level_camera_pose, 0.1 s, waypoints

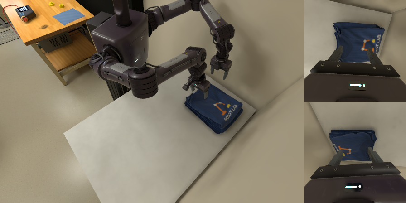R 279 684 498, 30 95 0, -64 20 74, 79. L 429 685 644, 22 97 -6, 65 -20 -74, 78. Base. Camera 942, 0 84 54, 100 0 0
R570671375530595500436520574079 L607671411522597494565480426078 B500500500

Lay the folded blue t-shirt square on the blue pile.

R570668370531595501436520574079 L608668407524597494564479426078 B500499500
